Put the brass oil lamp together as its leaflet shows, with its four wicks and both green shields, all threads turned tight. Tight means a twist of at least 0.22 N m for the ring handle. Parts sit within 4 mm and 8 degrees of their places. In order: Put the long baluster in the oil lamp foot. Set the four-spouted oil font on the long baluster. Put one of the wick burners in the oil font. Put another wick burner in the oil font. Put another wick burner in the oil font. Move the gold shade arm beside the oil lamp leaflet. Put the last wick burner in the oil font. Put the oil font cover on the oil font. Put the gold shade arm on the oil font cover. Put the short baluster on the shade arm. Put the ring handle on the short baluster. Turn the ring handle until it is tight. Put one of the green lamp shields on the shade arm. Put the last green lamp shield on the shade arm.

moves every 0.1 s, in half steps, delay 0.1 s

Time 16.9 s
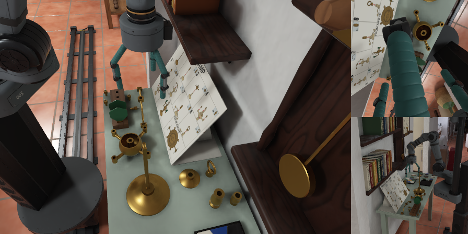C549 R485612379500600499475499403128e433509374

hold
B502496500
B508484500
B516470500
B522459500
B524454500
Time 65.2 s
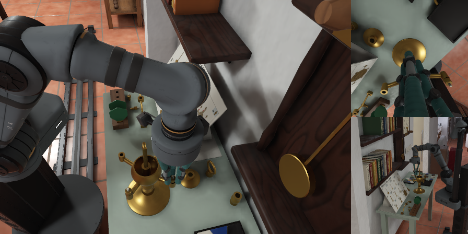C549 R506635317499600499508499400015e448551323

hold
R500502500
hold
R500502500500500500512
hold
hold
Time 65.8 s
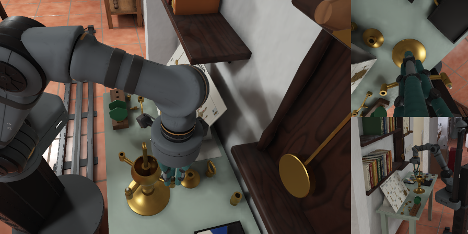C549 R506635317499600499508499400017e448551322

hold
R499496502
R499482512500496500500
R496470526500490500500
R490470555500486500500
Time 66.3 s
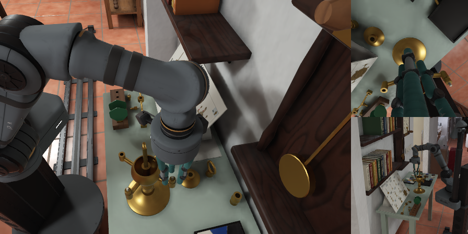C549 R505633319499600499510499401027e448551323

R484476583500484500496
R477488600499482502500
R472500602499484502500
R468510603500484500500e482494534
R464514602502484501500
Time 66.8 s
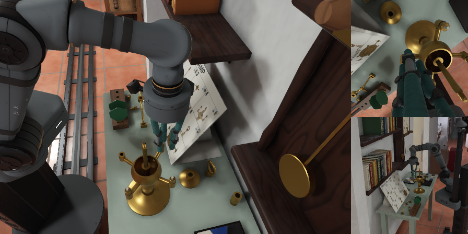C549 R500629343500600498525498403023e443547332

R460516601502486501500
R462520601502486501500
R460524599502486501500
R459524596502486501500
R457526598502486501500
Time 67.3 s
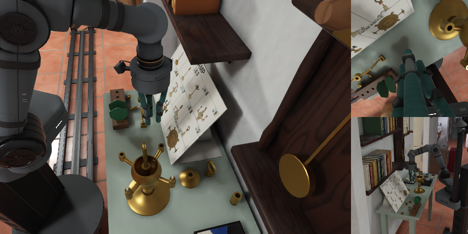C549 R489635370500600499538499408023e439546342

R457528598500486500500
R457530596500484500500
R455532595502484501500
R456534593502486501500
R458536594502486501500
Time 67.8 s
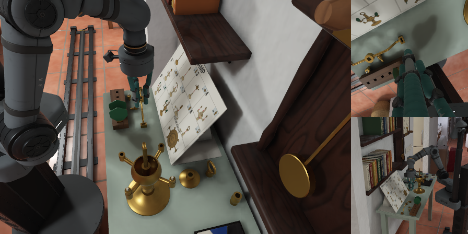C549 R477643396501600498551498414023e439547356

R458538594502486501500
R460540593502486501500
R461542591502484501500
R463546589502484499500
R468550580502486499500
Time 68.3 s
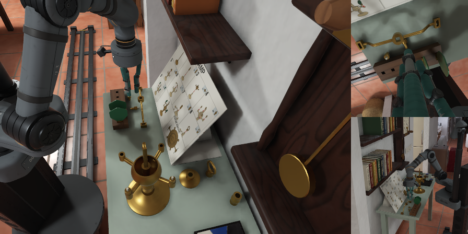C549 R466654421500600498562499422023e440552375

R474550565502486501500
R486542542502488501500
R494532521502492499500
R498516508
R499504502
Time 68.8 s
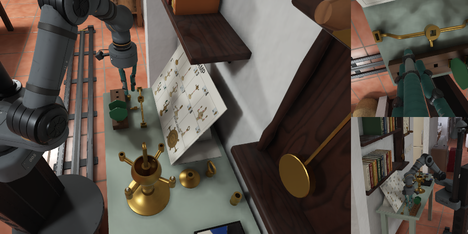C549 R461666434501600499570498429023e440559389

hold
hold
R500510500502498501500
R500522500e504516501
R501530498
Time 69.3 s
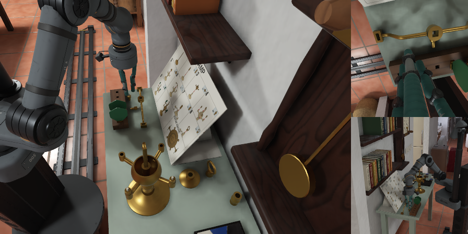C549 R461667434501600500570499429023e440559389

R502530501
R502526501
R500520500
R500512500
hold
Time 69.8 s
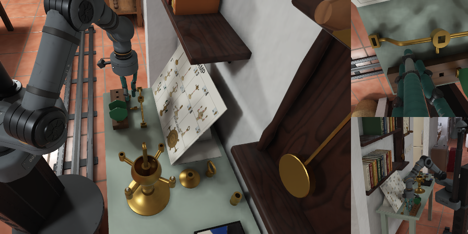C549 R461674434501600500570500429023e441563391

hold
R500500500499500502488
hold
R500500500
hold
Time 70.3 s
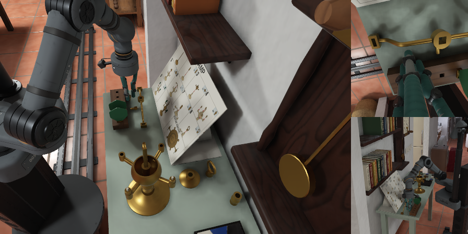C549 R461674434500600500570500429016e442564391

hold
hold
R500498500500500500495
R500484500
R500468500
R500464500
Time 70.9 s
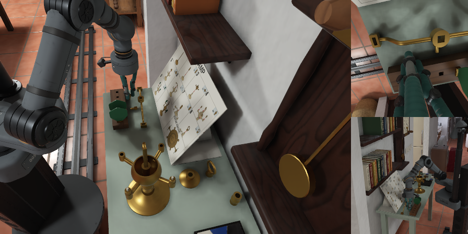C549 R461672434500600500570500429015e442563391

R500470500
R500484500
R500494500500500500500
hold
R500500500
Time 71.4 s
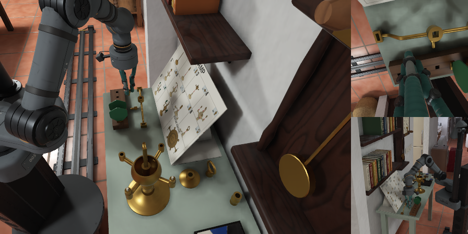C549 R461667434500600500571500429015e441560389

R501498498
R501484496500502500500
R505466489500506500500
R512450472500510500500
R519438456498512499500
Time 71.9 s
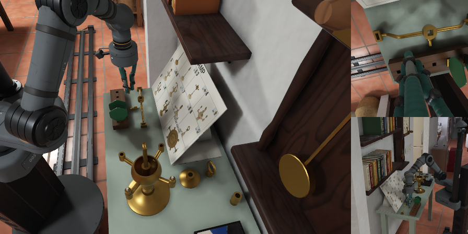C549 R462662432500600500568500427015e440558387

R524436438498514499500
R528440427498514499500
R533446418498512501500
R535450416498512501500
R536454415498512501500
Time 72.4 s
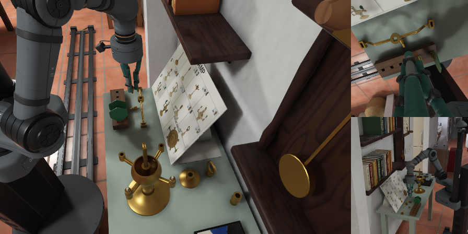C549 R469645414501600500559500419015e439550370

R536454415498512499500
R536456413498512499500
R536460413498512499500
R536462413498512499500
R537462411498512499500
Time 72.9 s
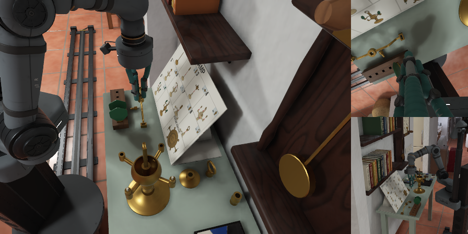C549 R479633391501600500549500413015e436545353

R537464409498512501500
R537468409498512501500
R539470409498512499500
R537472409498514499500
R538480407498514499500
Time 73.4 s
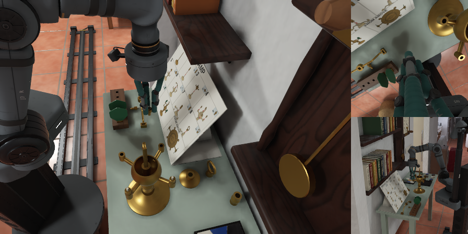C549 R489624366500600499539499408015e436544342

R537490409498514499500
R534510420498514499500
R526528439499514498500
R514536467499510498500
R506532487
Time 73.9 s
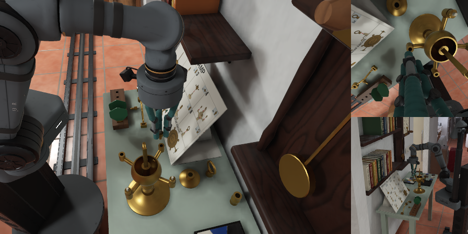C549 R498626345500600499527499404015e440546334

R501518498500502500500
hold
R499500502
hold
hold
hold
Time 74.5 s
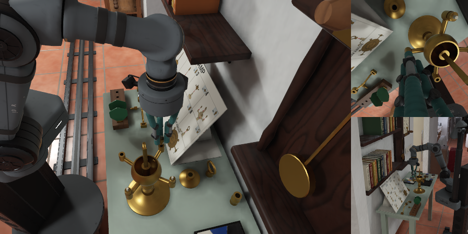C549 R498629344500600499525499403015e440546334

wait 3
R500502500
R502504501
R502506501
R499508502
R498508501
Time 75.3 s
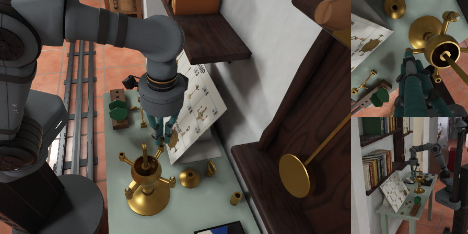C549 R498630345500600499525499403015e441546334

R500508500
R501510498
R500512500
R500512500
R500512500
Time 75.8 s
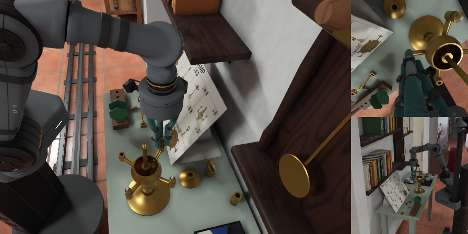C549 R498633345500600499526499403015e441547334

R500510500
R500510500
R500508500
hold
hold
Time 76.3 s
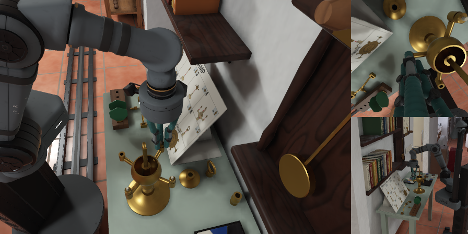C549 R498635345501600499525499403015e441547334

R500504500500500500510
R500504500500500500508
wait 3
R500502500
R499494502
R498480506500496500500
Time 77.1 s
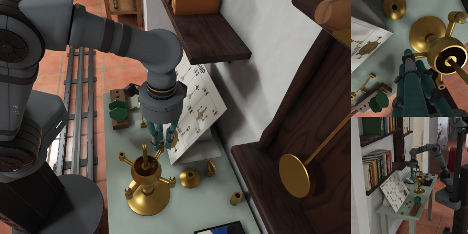C549 R498636345500600499526499403023e442547334

R495468517500492500500
R486466546500490500500
R479472573500488500520
R473490592500486500500
R471506598500486500500
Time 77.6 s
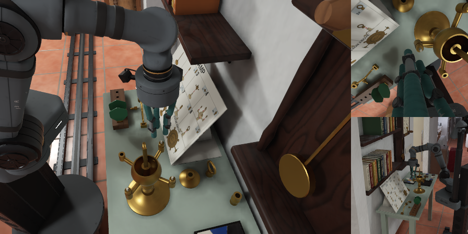C549 R495629354501600499532499405023e439545337

R471516600500486500500
R471520600499488502500
R471524598501488502500
R473530598502488501500e512512545
R472532596502488501500
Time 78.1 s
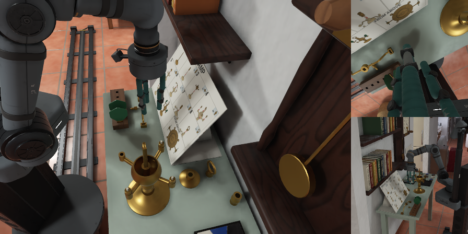C549 R487633381501600499544498410043e439545350

R470534595502488501500
R472538596502486499500
R474542595502486499500
R474548588502486501500
R476554582502486501500
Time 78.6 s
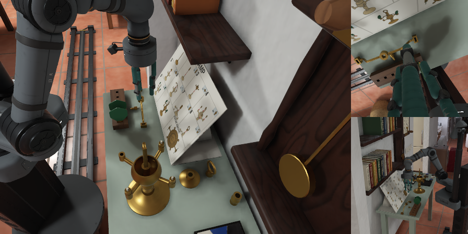C549 R480643407501600499555499416043e442550365

R482560570502488499500
R487560552502488499500
R492550529502490501500
R497534512
R499516502502498499500
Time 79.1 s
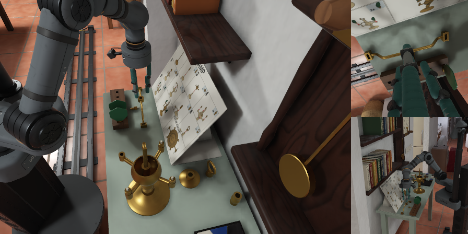C549 R474658424501600499564499423043e445557380

R502504499
hold
hold
R500510500499500502500
R500522500
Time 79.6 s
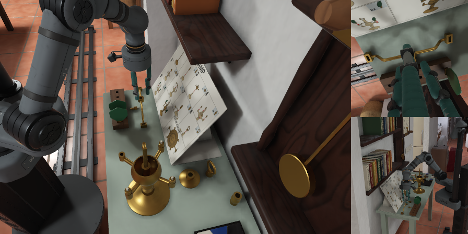C549 R475660424501600500564499424043e445557380

R500528500
R500530500
R500526500
R500520500
R500510500
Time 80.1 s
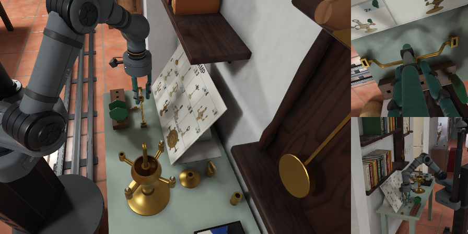C549 R474667424500600499564499424043e447560383

hold
hold
R500500500500500500473
hold
hold
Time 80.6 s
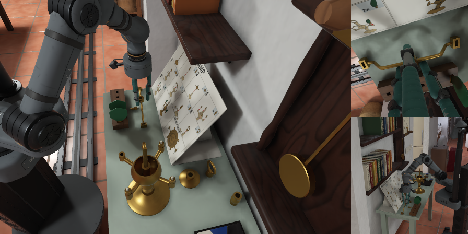C549 R474668424500600500565500424039e447561383

hold
hold
hold
hold
hold
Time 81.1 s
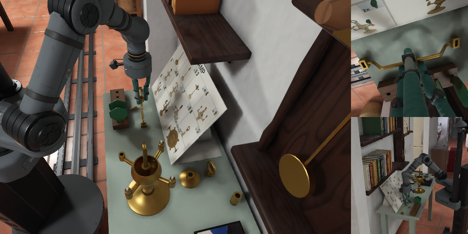C549 R474668424500600500565499424026e447561383

R500498500
R500490500
R500480500
R500476500
R500476500
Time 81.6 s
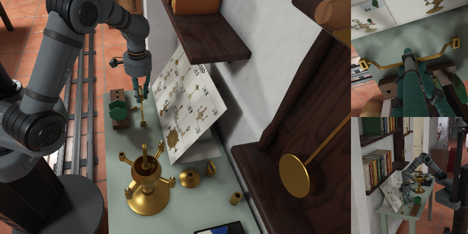C549 R474666424500600500564500424026e447560383

R500486500
hold
hold
R501482496
R504466487
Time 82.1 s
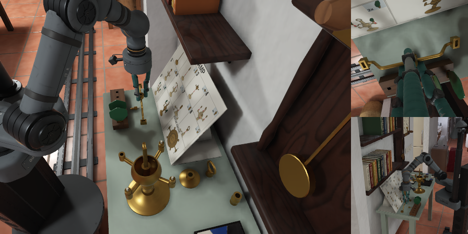C549 R475663424500600499565499424026e446559382

R512462460
R522468433
R529480415
R530492407
R530506405
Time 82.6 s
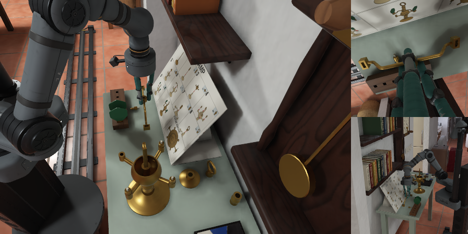C549 R480655408500600500565500424026e445553371

R530516407
R523532423
R516544446499500498500
R508546473
R503536490e512522501
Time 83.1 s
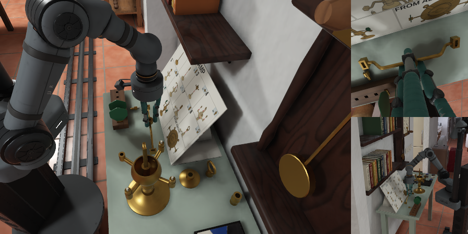C549 R486663388501600500565499424026e448553359

R502524499
R500514500
hold
hold
R500500500
hold
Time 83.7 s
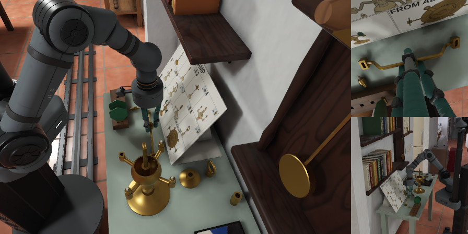C549 R486668388501600500565499424026e450557359

R500500500500500500518
hold
hold
hold
hold
hold
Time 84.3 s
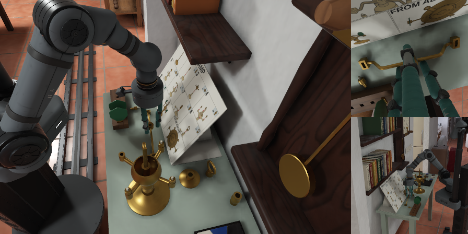C549 R486668388501600500565499424044e450557359

R500498500
R499486504
R496474513500500500493
R488470534499498502500
R482472555499496502500
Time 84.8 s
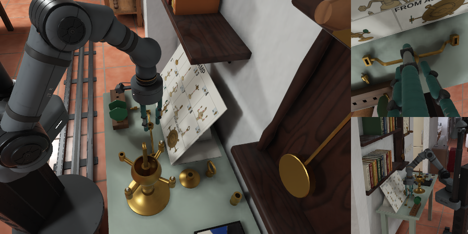C549 R485665390501600500565499424043e449555359

R476488574500496500500
R471504583500496500500
R464514585499496502500
R464516581499496502500
R461520568500496500500
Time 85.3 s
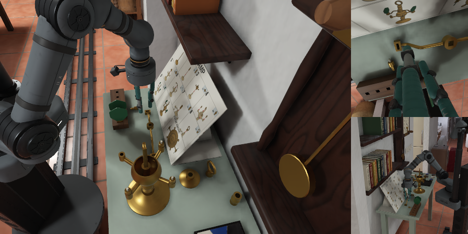C549 R478664411500600499568499426037e447556371

R462522551
R474522532
R488522513502500501500
R495516503
hold
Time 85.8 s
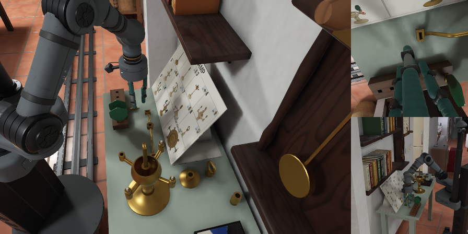C549 R471670420500600499569499427037e445560381

R500498500
hold
R502502501
R500512500
R500522500
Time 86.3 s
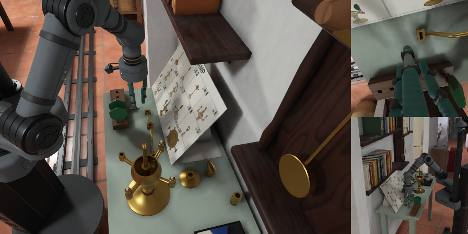C549 R471670421500600500569500427037e446560381

R500528500500498500500
R502530501
R500526500
R500520500
R500512500
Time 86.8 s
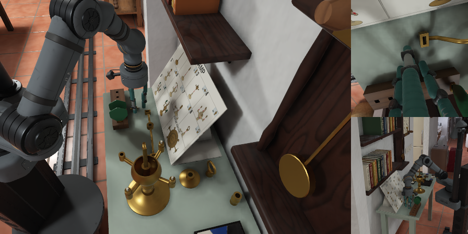C549 R471677421500600499569500428037e447564384

hold
hold
R499498502502500501478
hold
R500500500
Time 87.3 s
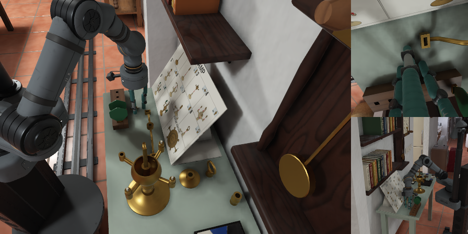C549 R471678421500600500569500428035e447564384

hold
hold
hold
R500498500
R500484500500500500495
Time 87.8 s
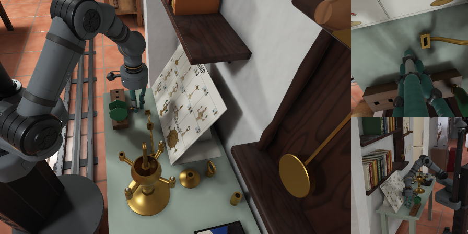C549 R471678421500600500569500428019e448564384

R500470500
R500464500
R502470501
R500482500
hold
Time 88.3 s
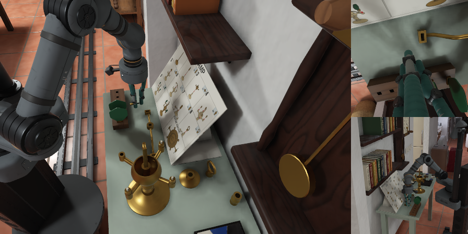C549 R471671421500600500569500428019e446561381

R500500500
hold
R500500500498500499500
R501492498495504496500
R504484495491510495500
R506474487485514494500
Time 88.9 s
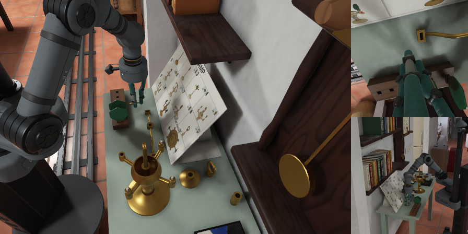C549 R471670420501600499568498427019e445560382

R511468478479520492500
R517464470476524489500
R519464464475524486500
R519466456475524484500
R519468451474524482500
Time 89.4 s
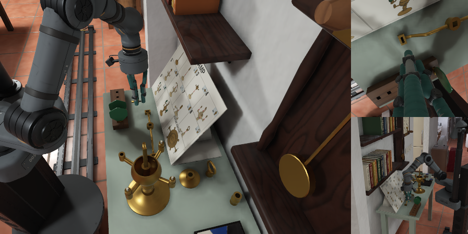C549 R474662414507598481553480418019e444558385

R517470449474524482500
R515472448474524482500
R512472445477522481500
R509472442477522481500
R503472440477522479500
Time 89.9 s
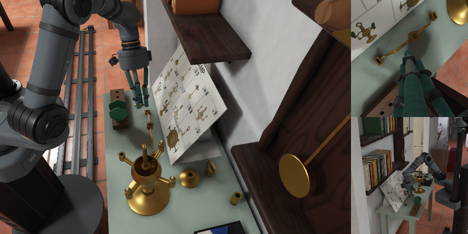C549 R479653401516589458529455416019e443557387

R501474440478522477500
R497474441478520477500
R495474440478520477500
R492472441478518475500
R490472441478518475500
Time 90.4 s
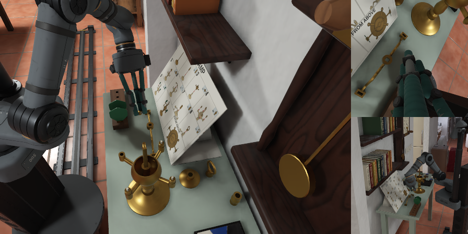C549 R479646385524575438501436423019e440556387

R488472442479518473500
R488472442479516473500
R486470442479514473500
R486470442481514472500
R486470442482514470500
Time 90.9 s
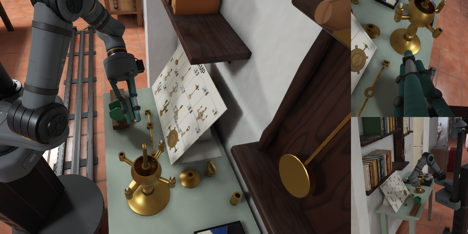C549 R476638369530555422473427437019e438556387

R485470444482512470500
R487470446481510472500e494512498
R487470444480510469500
R489472445482510468500
R491474447482508470500
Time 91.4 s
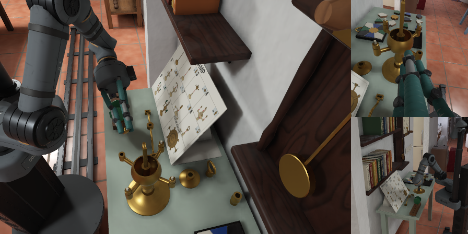C549 R472630353534532412446430453019e436558386

R491478452482506470500
R493486454482504468500
R496498463486504471500
R497508474486502475500
R498518485491502483500
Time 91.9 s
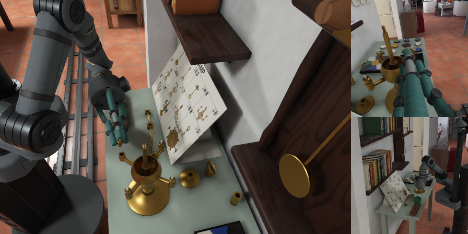C549 R471625341536508407425443466019e437564390

R500522494497500491500
R500516500499500496500
hold
R500500500
hold
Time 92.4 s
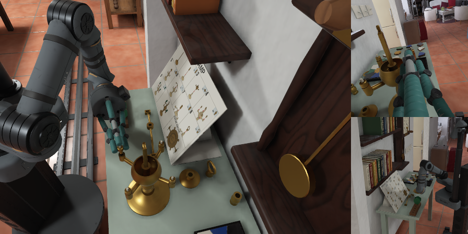C549 R470629339536499407419449470019e439572394

hold
hold
R499502502
R499504502
R499508502
R499508502
